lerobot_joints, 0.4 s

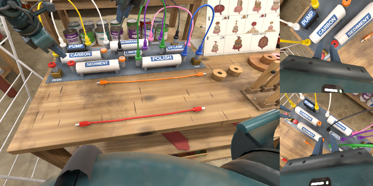R joints 121 37 -102 93 -88 69 20, 578 -139 231, 56 15 -82, 54 -81 22, 24. L joints 107 25 -108 69 -75 60 -28, 643 106 110, 36 -25 -90, -89 -38 -25, 24. Torso joints 215. Base. Head -20 48. Camera 103 -27 382, 63 -23 -74, -34 -94 0
{"right_j1.pos": 121.1, "right_j2.pos": 37.4, "right_j3.pos": -102.1, "right_j4.pos": 93.0, "right_j5.pos": -88.3, "right_j6.pos": 68.8, "right_j7.pos": 19.9, "right_grip.pos": 22, "left_j1.pos": 107.0, "left_j2.pos": 24.6, "left_j3.pos": -107.7, "left_j4.pos": 68.6, "left_j5.pos": -74.9, "left_j6.pos": 60.1, "left_j7.pos": -27.8, "left_grip.pos": 22, "t1.pos": 215.5, "forward.pos": 0.0, "left.pos": 0.0, "turn_left.pos": 0.0, "pan.pos": -20.1, "tilt.pos": 47.9}

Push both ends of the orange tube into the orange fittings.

{"right_j1.pos": 123.1, "right_j2.pos": 46.9, "right_j3.pos": -105.7, "right_j4.pos": 95.8, "right_j5.pos": -81.3, "right_j6.pos": 81.1, "right_j7.pos": -2.9, "right_grip.pos": 22, "left_j1.pos": 109.0, "left_j2.pos": 14.8, "left_j3.pos": -110.5, "left_j4.pos": 66.4, "left_j5.pos": -76.1, "left_j6.pos": 70.7, "left_j7.pos": -31.8, "left_grip.pos": 22, "t1.pos": 214.9, "forward.pos": 0.2, "left.pos": 0.0, "turn_left.pos": 0.0, "pan.pos": -20.0, "tilt.pos": 47.9}
